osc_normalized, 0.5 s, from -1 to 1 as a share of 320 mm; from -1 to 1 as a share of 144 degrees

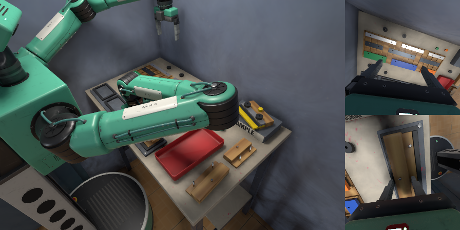R 345 -157 37, 0 -1 -100, -99 14 0, 48. L 694 -2 273, 0 0 -100, 0 -100 0, 110. Base. Camera 44 -723 652, 47 55 -68, 70 -71 -9

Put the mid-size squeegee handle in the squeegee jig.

[0.019, -0.113, 0.129, 0.001, -0.003, -0.167, 0.12, 0.000, 0.001, 0.000, 0.000, 0.000, 0.000, -1.00, 0.000, 0.000, 0.000]
